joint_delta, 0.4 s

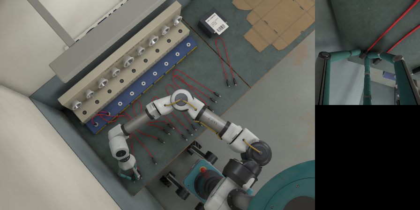R joints 96 2 -103 74 -57 73 3, 407 233 13, -46 26 -85, -50 -87 0, 14, tips 0 -27 200, 5 4 199, -6 3 200. Torso joints 230. Base. Camera 381 68 1525, 12 -13 -98, -76 -64 0

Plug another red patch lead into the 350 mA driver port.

R498500498498498499499495t500505500i497498501m504498500
